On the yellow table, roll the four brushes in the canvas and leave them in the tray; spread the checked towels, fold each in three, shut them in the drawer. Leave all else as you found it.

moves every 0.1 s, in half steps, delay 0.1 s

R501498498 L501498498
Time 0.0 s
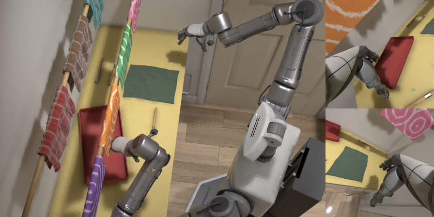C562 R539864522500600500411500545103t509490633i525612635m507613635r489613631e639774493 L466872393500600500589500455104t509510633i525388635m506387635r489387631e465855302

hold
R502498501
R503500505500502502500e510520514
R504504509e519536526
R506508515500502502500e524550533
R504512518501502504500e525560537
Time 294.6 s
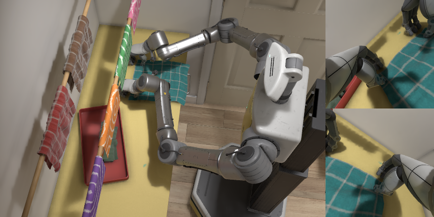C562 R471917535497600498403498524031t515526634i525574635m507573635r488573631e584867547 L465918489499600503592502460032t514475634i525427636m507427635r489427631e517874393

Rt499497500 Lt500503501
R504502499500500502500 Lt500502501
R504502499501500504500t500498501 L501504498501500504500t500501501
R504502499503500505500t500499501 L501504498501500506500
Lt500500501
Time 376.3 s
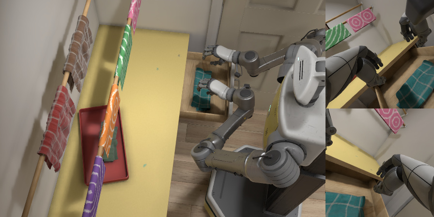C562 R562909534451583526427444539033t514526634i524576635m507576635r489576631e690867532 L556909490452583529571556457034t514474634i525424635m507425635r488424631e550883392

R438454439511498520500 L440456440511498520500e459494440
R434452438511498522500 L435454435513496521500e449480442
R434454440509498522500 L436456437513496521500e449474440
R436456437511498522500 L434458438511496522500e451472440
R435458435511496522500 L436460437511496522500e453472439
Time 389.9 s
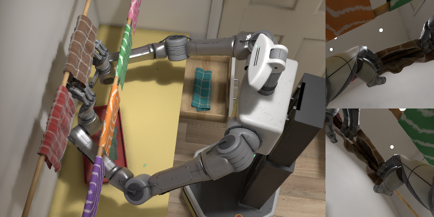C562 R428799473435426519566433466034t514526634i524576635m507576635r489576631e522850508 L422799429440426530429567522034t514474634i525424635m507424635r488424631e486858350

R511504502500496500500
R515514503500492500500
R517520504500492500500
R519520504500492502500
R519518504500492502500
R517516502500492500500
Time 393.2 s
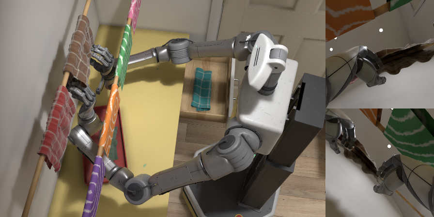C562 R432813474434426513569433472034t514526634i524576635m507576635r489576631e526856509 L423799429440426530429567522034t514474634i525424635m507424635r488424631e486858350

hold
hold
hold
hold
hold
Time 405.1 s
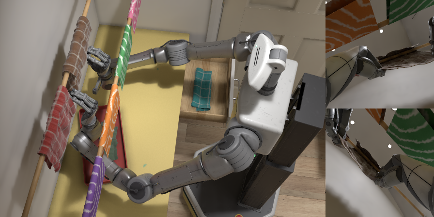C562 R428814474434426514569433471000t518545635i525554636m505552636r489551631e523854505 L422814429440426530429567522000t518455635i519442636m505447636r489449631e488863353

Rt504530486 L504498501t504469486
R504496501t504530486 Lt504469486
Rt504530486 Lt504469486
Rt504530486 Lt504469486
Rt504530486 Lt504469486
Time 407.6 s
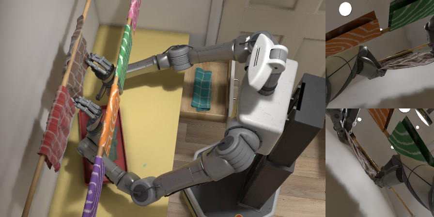C562 R430827474434430525561429464000t518545635i525555636m505552636r489551631e526860503 L425827429437430533433571522000t518455635i519442636m505447636r489449631e491867352

R514544499491504481500t503529487 L512544499491500481500t504469486e528530481
R514544499489502480500t503529487 L512542499491498480500t504469486e529528477
R512538499489502478500t503529487 L510540500489498478500t504469486e526522473
R508534498488502476500t503529487 L508536500488498476500t504469486
R504524501489502480500t503529487 L504524499491498480500t504469486
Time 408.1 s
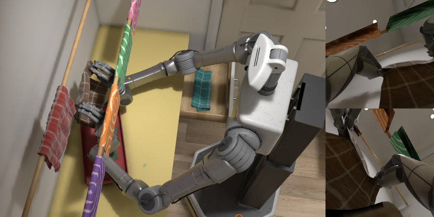C562 R432839474423445534546417469000t518545635i525555636m505552636r489551631e534871504 L426839429425445537447583515000t518454635i519442636m505447636r489449631e498874345

R502516501492502485500t503529487 L502516501492498483500t504470486
R500508502496502491500t503529487 L500506502496500491500t504470486
Rt503529487 L502502501t504470486
Rt503529487 Lt504470486
R504496501t503529487 Lt504470486
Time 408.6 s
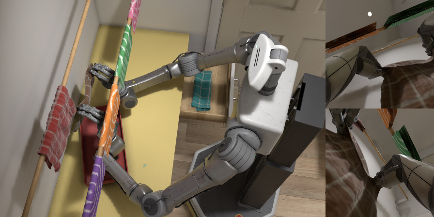C562 R432843474419455537536411472000t518545635i526555636m505552636r489551631e538876505 L426843429420455539455589511000t518454635i519442636m505447636r489449631e502876341

Rt503529487 Lt504470486
Rt503529487 Lt504470486
Rt503529487 Lt504470486
Rt503529487 Lt504470486
Rt503529487 Lt504470486
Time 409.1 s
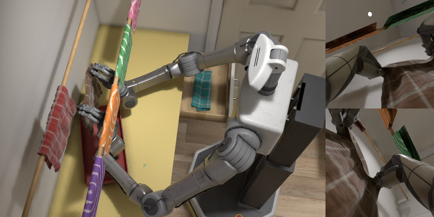C562 R432843474419455537537411472000t518545635i526555636m505552636r489551631e539876505 L426843429420455539455589511000t518454635i519442636m505446636r489449631e502876341

Rt503529487 Lt504470486
Rt503529487 Lt504470486
Rt503529487 Lt504470486
Rt503529487 Lt504470486
Rt503529487 Lt504470486
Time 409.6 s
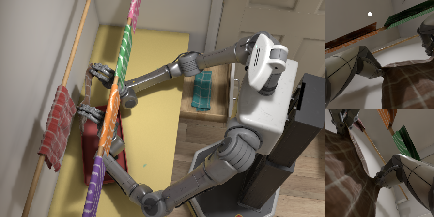C562 R432843474419455537537411472000t518545635i526555636m505552636r489551631e538876505 L426843429420455539455589511000t518454635i519442636m505447636r489449631e502876341

Rt503529487 Lt504470486
Rt503529487 Lt504470486
Rt503529487 Lt504470486
Rt503529487 Lt504470486
Rt503529487 Lt504470486
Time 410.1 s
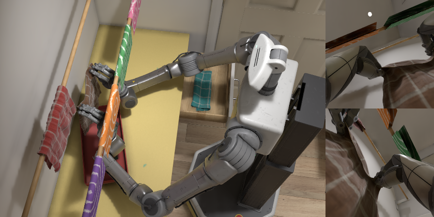C562 R432843474419455537537411472000t518545635i526555636m505552636r489551631e538876505 L426843429420455539455589511000t518454635i519442636m505447636r489449631e502876341

Rt503529487 Lt504470486
Rt503529487 Lt504470486
Rt503529487 Lt504470486
Rt503529487 Lt504470486
Rt503529487 Lt504470486
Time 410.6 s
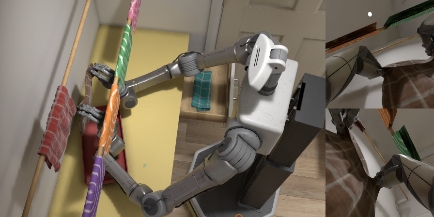C562 R432843474419455537537411472000t518545635i526555636m505552636r489551631e538876505 L426843429420455539455589511000t518454635i519442636m505446636r489449631e502876341

Rt503529487 Lt504470486
Rt503529487 Lt504470486
Rt503529487 Lt504470486
Rt503529487 Lt504470486
Rt503529487 Lt504470486
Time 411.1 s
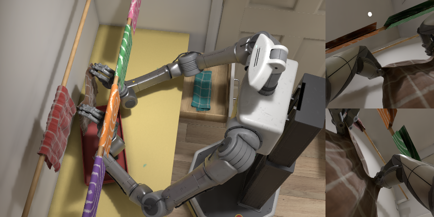C562 R432843474419455537537411472000t518545635i526555636m505552636r489551631e538876505 L426843429420455539455589511000t518454635i519442636m505446636r489449631e502876341

Rt503529487 Lt504470486
Rt503529487 Lt504470486
Rt503529487 Lt504470486
Rt503529487 Lt504470486
Rt503529487 Lt504470486
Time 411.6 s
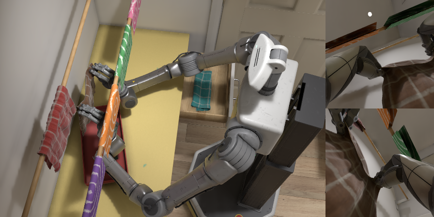C562 R432843474419455537537411472000t518545635i526555636m505552636r489551631e538876505 L426843429420455539455589511000t518454635i519442636m505446636r489449631e502876341

Rt503529487 Lt504470486
Rt503529487 Lt504470486
Rt503529487 Lt504470486
Rt503529487 Lt504470486
Rt503529487 Lt504470486
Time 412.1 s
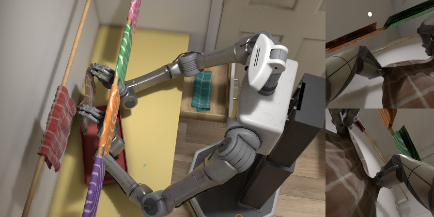C562 R432843474419455537537411472000t518545635i526555636m505552636r489551631e538876505 L426843429420455539455589511000t518454635i519442636m505446636r489449631e502876341

Rt503529487 Lt504470486
Rt503529487 Lt504470486
Rt503529487 Lt504470486
Rt503529487 Lt504470486
Rt503529487 Lt504470486
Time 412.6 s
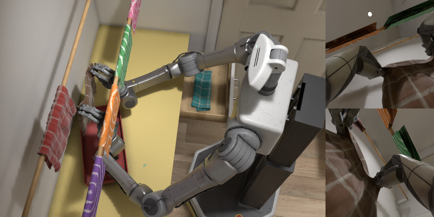C562 R432843474419455537537411472000t518545635i526555636m505552636r489551631e538876505 L426843429420455539455589511000t518454635i519442636m505446636r489449631e502876341

Rt503529487 Lt504470486
Rt503529487 Lt504470486
Rt503529487 Lt504470486
Rt503529487 Lt504470486
Rt503529487 Lt504470486
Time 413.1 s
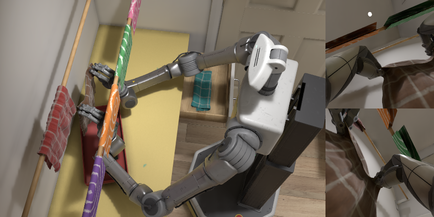C562 R432843474419455537537411472000t518545635i526555636m505552636r489551631e538876505 L426843429420455539455589511000t518454635i519442636m505446636r489449631e502876341

Rt503529487 Lt504470486
Rt503529487 Lt504470486
Rt503529487 Lt504470486
Rt503529487 Lt504470486
R503498503t503529487 L503496503t504470486
R503498514t503529487e502502500 L501496514t504470486
R503496528t503529487 L502496526500500498500t504470486
R503494547498500499500t503529487 L502494545t504470486
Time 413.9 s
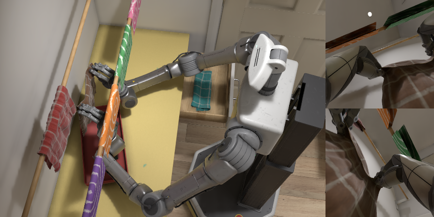C562 R432843475419455537537411472000t518545635i526555636m505552636r489551631e539876505 L426843429420454539455589511000t518454635i519442636m505447636r489449631e501876342

R502492561497500497500t503529487 L504492561497500497500t504470486
R503494565t503529487 L504492567497502497500t504470486
R506494567500500498500t503529487 L506494567497502497500t504470486
R509494566500500498500t503529487 L509496566t504470486
R511496565498500499500t503529487 L511498565499502496500t504470486
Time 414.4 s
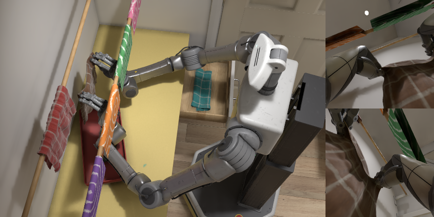C562 R432842489418457538535410473000t518545635i526555636m505552636r489551631e542875514 L426842444419457540457590510000t518454635i519442636m505446636r489449631e499877352

R511498565498500499500t503529487 L511498565t504470486
R512498567t503529487 L511496565498502499500t504470486
R512498567500502498500t503529487 L511498565498502499500t504470486
R511498565t503529487 L511498565t504470486
R511498565500500498500t503529487 L511498565500502498500t504470486
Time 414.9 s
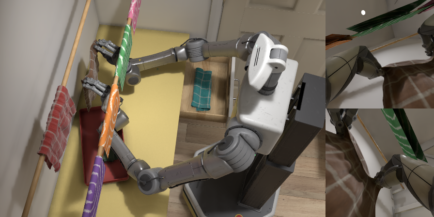C562 R434842506417459538533409474000t518545635i526555636m505552636r489551631e548874525 L428842461419459541459591510000t518454635i519442636m505446636r489449631e497877366

R509498566t503529487 L511498565500502498500t504470486
R511500563498500499500t503529487 L511500563498502499500t504470486e504496561
R511500561t503529487 L511500561497502497500t504470486
R513502563497502495500t503529487e520498522 L512500561496502493500t504470486
R513504565494502491500t503529487e526502525 L515502562495502489500t504470486
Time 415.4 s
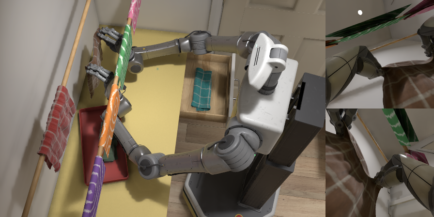C562 R436842523416461538532408475000t518545635i526555636m505552636r489551631e552872533 L430842478419460543461591510000t518454635i519442636m505446636r489449631e497876381

R517512564491502488500t503529487 L517512564494502485500t504470486
R521520561490502486500t503529487 L521522561494500483500t504470486
R523526546490502484500t503529487 L524528548493500481500t504470486
R525530529490502482500t503529487 L525532529491502480500t504470486
R531538511487502480500t503529487 L533540511491502478500t504470486
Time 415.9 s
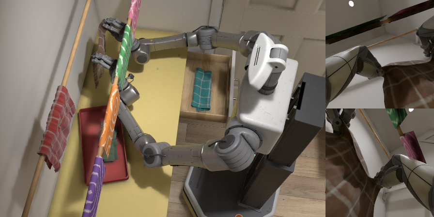C562 R440847540413473542521404482000t518545635i526555636m505552636r489551631e562873541 L434847494415473545473596506000t518454635i518442636m505446636r489449631e501878392

R541546498487502479500t503529487 L541546498491500478500t504470486
R548542495487502479500t503529487 L548542495491500478500t504470486
R554534493487502480500t503529486 L554534493491502478500t504470486
R558522492490500486500t503529486 L560522492494502483500t504470486
R563514489493500489500t503529487 L563514489497502486500t504470486
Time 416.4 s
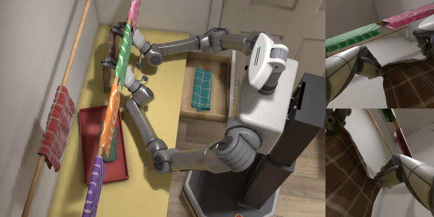C562 R450859541411495545502400493000t518545635i526555636m505552636r489551631e578880543 L445859496412495547493600497000t518454635i518441636m505446636r489449631e512889388

R565508489494500491500t503529487 L563510489498502490500t504470486
R565508489492502494500t503529487 L565510489498502490500t504470486e555534489
R564508491492502494500t503529486 L565508489498502490500t504470486e560534492
R564508491494500493500t503529486 L563508489498502490500t504470486
R553506491495500495500t503529486 L553506491498502492500t504470486
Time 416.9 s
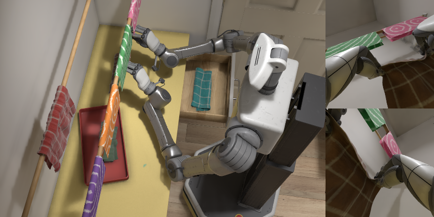C562 R467863539411506546493400501000t518546635i526555636m505552636r489551631e595885544 L461863494413506549504600494000t518454635i518441636m505446636r489449631e527898384

R539504493497500497500t503529487 L539504493499502494500t504470486
R519502495t503529487 L519502495t504470486
Rt503529487 L507502496t504470486
Rt503529486 Lt504470486
Rt503529486 Lt504470486
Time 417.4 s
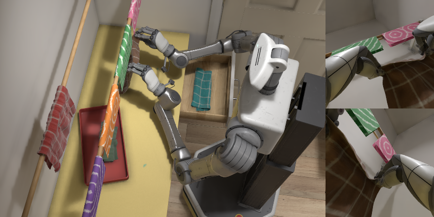C562 R475864538411510545490401503000t518546635i526555636m505552636r489551631e604885545 L470864493414511550508599493000t518454635i518441636m505446636r489449631e535902383

Rt503529486 Lt504470486
Rt503529486 Lt504470486
Rt503529486 Lt504470486
Rt503529487 Lt504470486
R501498496t503529487 L499498496t504470486
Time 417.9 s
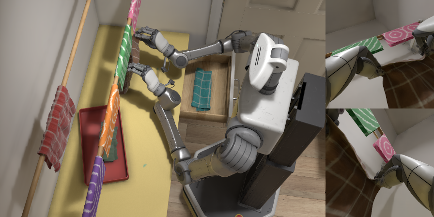C562 R475864538411510545490401503000t518546634i526555636m505552636r489551631e604885545 L470864493414511550508599493000t518454635i518441636m505446636r489449631e535902383

R499498494t503529486 L499498494t504470486
R499498494t503529486 Lt504470486
Rt503529486 Lt504470486
Rt503529486 Lt504470486
Rt503529486 L501498498t504470486
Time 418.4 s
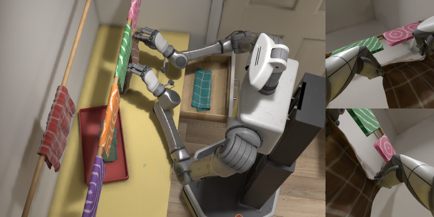C562 R475864538411510545490401503000t518546634i526555636m505552636r489551631e604886544 L469864492414511550508599493000t518454635i518441636m505446636r489449631e535902382

R501498498t503529486 Lt504470486
Rt503529487 Lt504470486
Rt503529487 Lt504470486
Rt503529486 Lt504470486
Rt503529486 L500498498t504470486
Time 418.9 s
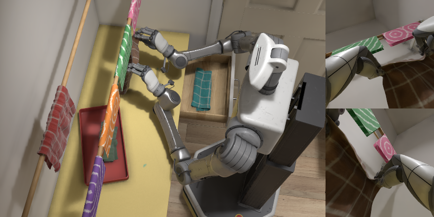C562 R475864538411510545490401503000t518546635i526555636m505552636r489551631e604886544 L469864492414511550508599493000t518454635i518441636m505446636r489449631e535902382

R500498500t503529486 L498498500t504470486 B499500500
R497498503500502500500t503529486 L496498501t504470486 B497500501
R495496503t503529486 L495498503t504470486 B495500502
R493496504t503529486 L493498506t504470486 B493500502
R492496508t503529487 L490498509500502500500t504470486 B491501502
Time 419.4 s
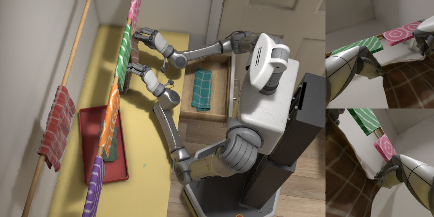C562 R475865538412510546490401503000t518546634i526555636m505552636r489551631e603886544 L469864492414511549508599493000t518454635i518441636m505446636r489449631e535902383

R488498511t503529487 L486498510t504470486 B490501503
R486496511500502500500t503529486 L484498510500502500500t504470486 B489501503
R482498512t503529486 L480498513t504470486 B487500503
R483498516t503529486 L479498517500502500500t504470486 B486500504
R483496516500502500500t503529486 L479496517t504470486 B485501504
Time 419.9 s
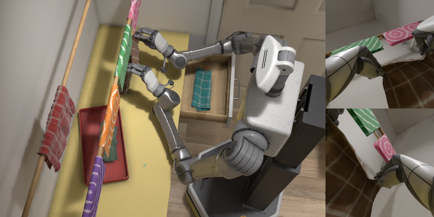C562 R475865538412510546490401503000t518546634i526555636m505552636r489551631e604885542 L469865493414511550508599493000t518454635i518441636m505446636r489449631e536899382

R481496517t503529486 L479498517500502500500t504470486 B484501504
R479498517500502500500t503529486 L477498516t504470486 B483501505
R480496519500502500500t503529486 L477498518500502500500t504470486 B483501505
R480498519t503529487 L476496520t504470486 B483501505
R477498518500502500500t503529487 L476498520500502500500t504470486 B483501505
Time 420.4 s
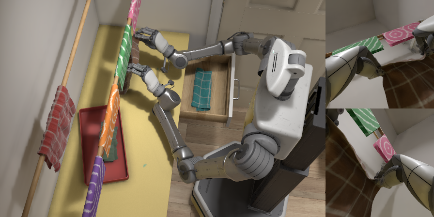C562 R475864538411510545490401503000t518546634i526555636m505552636r489551631e605883540 L469864492414510549508599493000t518454635i518441636m505446636r489449631e538895382

R477498518500502500500t503529486 L476498520t504470486 B483501505
R480498519500504500500t503529486 L477496518500504500500t504470486 B483501504
R482498519t503529486 L477496518t504470486 B484500504
R483496516t503529486 L479498517t504470486 B485500504
R483498516t503529486 L479498517500502498500t504470486 B486501504
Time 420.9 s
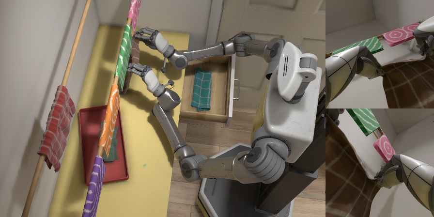C562 R476865538412510546490401503000t518546634i526555636m505552636r489551631e606882537 L470864492414510550507599493000t518454635i518441636m505446636r489449631e541890383

R483498514500502498500t503529486 L481498515t504470486 B486501504
R484496510t503529486 L484496510t504470486 B487501504
R488496509500502500500t503529487 L486498510t504470486 B489500503
R490498511t503529487 L488498509500502500500t504470486 B491500502
R490498509t503529486 L490498509t504470486 B492500502
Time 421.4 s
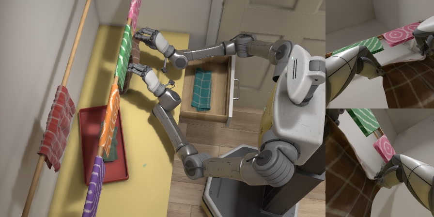C562 R476864538412511546490401503000t518546634i526555636m505552636r489551631e607880534 L470864492414511549508599493000t518454635i518441636m505446636r489449631e544886383

R493498506t503529486 L491498506t504470486 B493501502
R496496501t503529486 L496496501t504470486 B495501502
Rt503529486 L500496498t504470486
Rt503529486 L500498498t504470486
Rt503529486 Lt504470486
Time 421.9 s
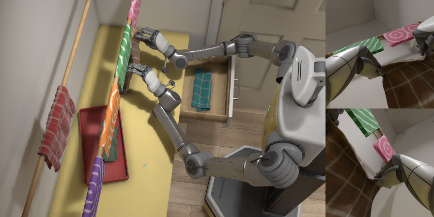C562 R476864537411510545490401503000t518546634i526555636m505552636r489551631e607879533 L470864492414511550508599493000t518454635i518441636m505446636r489449631e545884383

Rt503529486 Lt504470486
Rt503529487 Lt504470486
Rt503529487 Lt504470486
R501496498t503529486 Lt504470486
Rt503529486 Lt504470486
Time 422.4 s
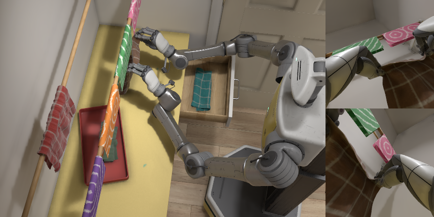C562 R476865537411511545490401504000t518546635i526555636m505552636r489551631e607879533 L470864492414511550508599493000t518454635i518441636m505446636r489449631e545884383

Rt503529486 Lt504470486
Rt503529486 Lt504470486
Rt503529486 Lt504470486
Rt503529486 Lt504470486
Rt503529486 Lt504470486e484488500
Rt503529486 Lt504470486e466474494
Rt503529486 Lt504470486e455462490
Rt503529487 Lt504470486e451456493
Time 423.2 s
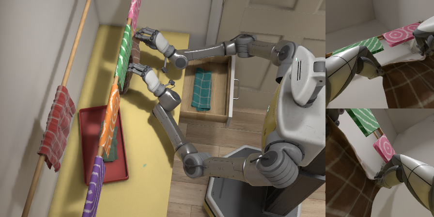C562 R476865538411511545490401504000t518546634i526555636m505552636r489551631e607879533 L470864492414511550508599493000t518454635i518441636m505446636r489449631e542882382

Rt503529487 Lt504470486e454454497
Rt503529486 Lt504470486e455452500
Rt503529486 Lt504470486e458448504
Rt503529486 Lt504470486e460448505
Rt503529486 Lt504470486e475462506
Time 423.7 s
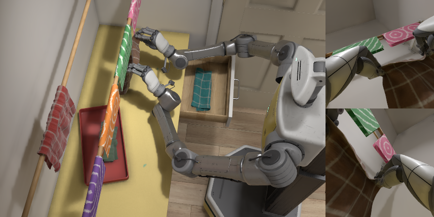C562 R476865538411511545490401504000t518546634i526555636m505552636r489551631e607879533 L470864492414510550508599493000t518454635i518441636m505446636r489449631e530870381

Rt503529486 Lt504470486
Rt503529486 Lt504470486
Rt503529486 Lt504470486
Rt503529486 Lt504470486
Rt503529487 Lt504470486
Rt503529487 Lt504470486
R503498497t503529486 L503498497t504470486
R512504497499500496500t503529486 L511504495499500496500t504470486
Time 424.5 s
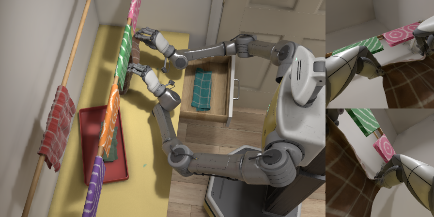C562 R476865538411511545490401504000t518546635i526555636m505552636r489551631e607879533 L470864492414511550508599493000t518454635i518441636m505446636r489449631e527865381

R522512497496500493500t503529486 L521512493496500493500t504470486
R535518494493500489500t503529486 L535520492493500487500t504470486
R542524494490500486500t503529486 L541528490492502485500t504470486
R546528493490500484500t503528486 L545530489492502483500t504471486
R544532494492502483500t503528487 L543532490492500483500t504471486
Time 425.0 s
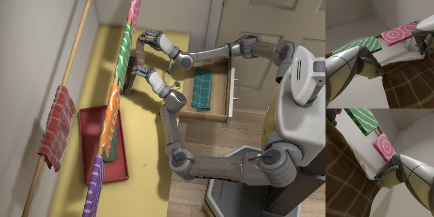C562 R482869537413519544482402508000t518546634i526555636m505552636r489551631e615882534 L476869491415520550516598488000t518453635i518441636m505446636r489449631e529870377

R544532494492502483500t503528487 L543532492492500483500t504471486
R544532494490500484500t503528487 L544534494492502483500t503471486e516522488
R542532494490500486500t503528487 L543534492492502483500t503471486e514520489
R542534494492502485500t503528487 L541534490492502483500t503471486
R542536494492502485500t503528487 L541534490492502485500t503471486
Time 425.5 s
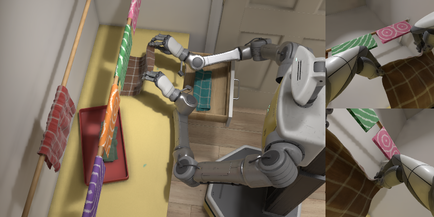C562 R493879536417536542468407516000t518546634i526555636m505552636r489551631e628886533 L487879489420536548530593481000t518453635i518441636m505446636r489449631e533877373

R540536495492502485500t503528487 L539536493493502487500t503471486
R540536495492502485500t503528487 L539538493491502488500t503471486
R538536495492502485500t503528487 L539538493490502486500t503471486
R538536495493500487500t503528487e532498503 L539538491490502486500t503471486
R538536495493500487500t503528487e532496503 L539538493492502485500t503471486
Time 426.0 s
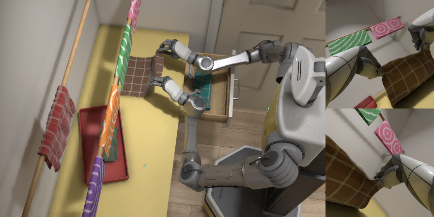C562 R504890535423550540456413523000t518546634i526555636m505552636r489551631e638888531 L497890488426549546542587473000t518453635i518441636m505446636r489449631e539883370

R540538495494502485500t503528487e531496501 L539536493493502487500t503471486
R542536494494502485500t503528487 L541536492493502487500t503471486
R541534492493502487500t503528487 L541534490491502488500t503471486e516514496
R541534492493502487500t503528487 L541536492491502488500t503471486e516514498
R541534492493502487500t503528487 L542534494491500490500t503471486e518516500
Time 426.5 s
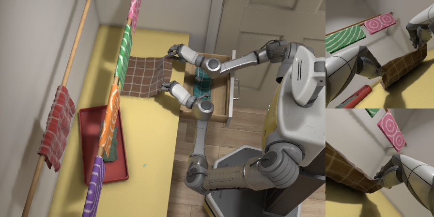C562 R514900534430561537446421529000t518546634i526555636m505552636r489551631e647887531 L508900486434561544551579467000t518453635i518441637m505446636r489449631e544888368

R542534494495500489500t503528487 L542534494493500489500t503471486e523518501
R544534494495500489500t503528487 L544532494493502489500t503471486e524516498
R544532494493502489500t503528487 L544532494493502489500t503471486e524516498
R544532494493502487500t503528487 L543532492493500487500t503471486e525516500
R541530492495502489500t503528487 L541530492493500489500t503471486e523516501
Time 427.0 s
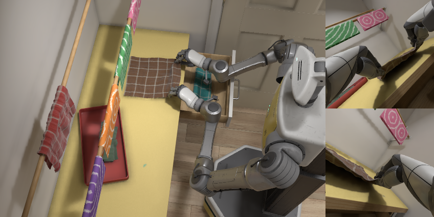C562 R525910532437570534439428534000t518546634i526555636m505552636r489551631e656885531 L519910485440570540558572461000t518453635i518441637m505446636r489449631e550892368

R535524494496502491500t503528487 L535524494494502491500t503471486e518512500
R526516496496500493500t503528487 L528518495494502493500t503471486e513508501
R514506497t503528487 Lt503471486
Rt503528487 Lt503471486
Rt503528487 Lt503471486
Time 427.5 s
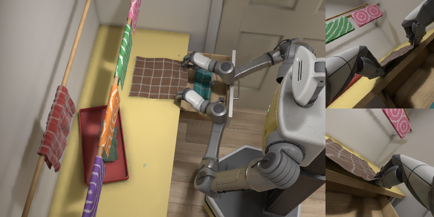C562 R533916531443576532434435537000t518546634i526555636m505552636r489551631e662884531 L527916484446576537562565457000t518453634i518441637m505446636r489449631e554895368

Rt503528487 L501498498t503471486
Rt503528487 Lt503471486
Rt503528487 Lt503471486
Rt503527487m501491495 Lt503472487m500511494
Rt501515493i497492496m501500497r500507501 L500496498t501485493i504512495m501503497r500493501
R500496498t498494498i499508499m501514499r500515501 Lt498507498i505498498m502489499r500485501
R500494498t497480500i500517500m500520500r500526502 L501494498t497521500i505485499m502479500r500474502
